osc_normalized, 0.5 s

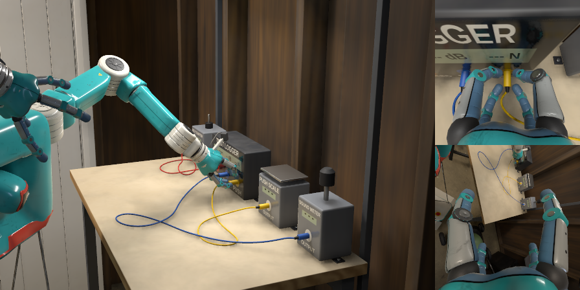R 322 -82 396, 25 74 -62, 97 -18 18, 126, tips 0 -73 123, 72 0 123, 0 72 123, -72 0 123. L 444 639 59, 56 47 -68, 82 -25 51, 28, tips 0 21 123, 20 0 123, 0 -21 123, -21 0 123. Base. Camera 901 -953 632, -29 92 -27, 95 30 0

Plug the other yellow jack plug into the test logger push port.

[0.000, 0.000, 0.000, 0.000, 0.000, 0.000, -1.00, 0.000, 0.000, 0.000, 0.000, 0.000, 0.000, 0.000, 0.000, 0.000, 0.000, 0.000, 0.000, -0.020, -0.016, 0.005, 0.000, 0.000, 0.000, 0.55, 0.000, 0.000, 0.000, 0.000, 0.000, 0.000, 0.000, 0.000, 0.000, 0.000, 0.000, 0.000, 0.000, 0.000, 0.000]
